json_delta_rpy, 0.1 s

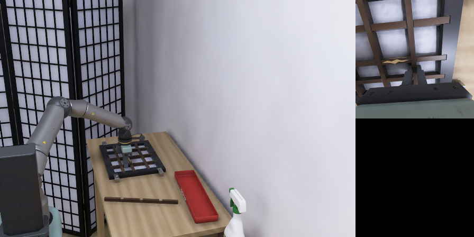R 481 -445 15, 0 0 -100, -100 0 0, 11. Camera -1236 -128 938, 88 -30 -36, -32 -95 3

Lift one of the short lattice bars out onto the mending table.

{"arm": {"position": {"x": 0.2, "y": 0.0, "z": 3.9}, "grip": 0.00}}
